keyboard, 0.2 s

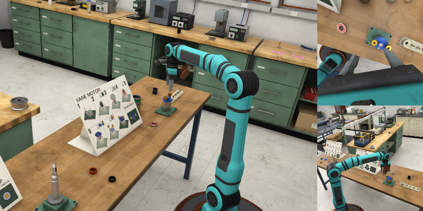R 142 728 1764, 0 100 -1, -14 0 99, 80. Camera 924, 5 44 90, 99 -11 0

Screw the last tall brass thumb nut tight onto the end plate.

> d11 r25 s18
